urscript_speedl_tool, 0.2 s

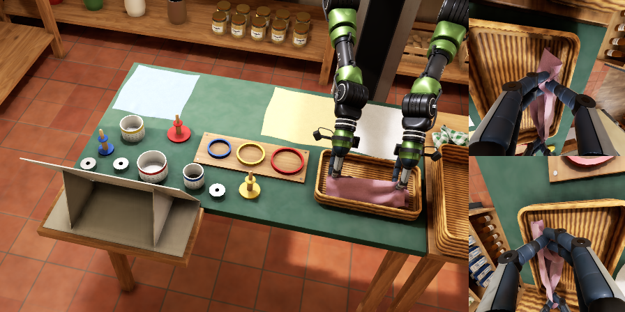R 315 1106 875, -5 97 -24, 22 25 94, 0, tips 0 -5 144, 12 3 146, -12 6 146. L 498 1106 832, -5 97 -24, -22 -25 -94, 0, tips 0 6 144, 12 -4 147, -12 -5 147. Base. Camera 1187, 1 76 65, 100 -1 0

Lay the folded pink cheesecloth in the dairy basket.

speedl(in_tool([-0.001, 0.040, 0.038, -0.03, 0.01, 0.00]), a=5) # right
rq_move(255) # right
set_thumb([0.000, 0.000, 0.000]) # right
set_index([0.000, 0.000, 0.000]) # right
set_middle([0.000, 0.000, 0.000]) # right
speedl(in_tool([0.001, -0.039, 0.038, 0.02, 0.01, 0.00]), a=5) # left
rq_move(255) # left
set_thumb([0.000, 0.000, 0.000]) # left
set_index([0.000, 0.000, 0.000]) # left
set_middle([0.000, 0.000, 0.000]) # left
set_base([0.000, 0.000, 0.00])
